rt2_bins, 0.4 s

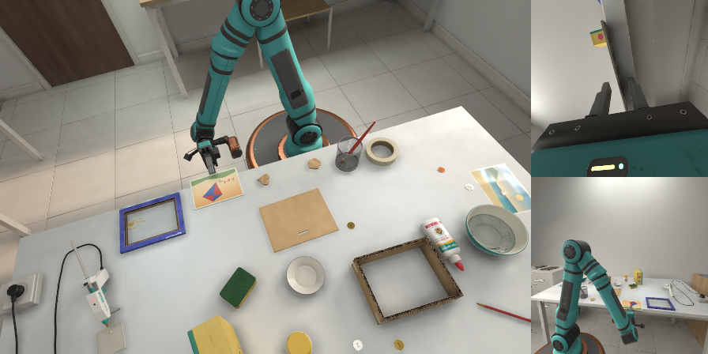R 353 -375 2, 97 24 0, 0 0 -100, 31. Base. Camera 998 -122 890, -56 -5 -82, 5 99 -10

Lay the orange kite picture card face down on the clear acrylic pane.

0 128 128 128 128 127 128 247 128 128 128
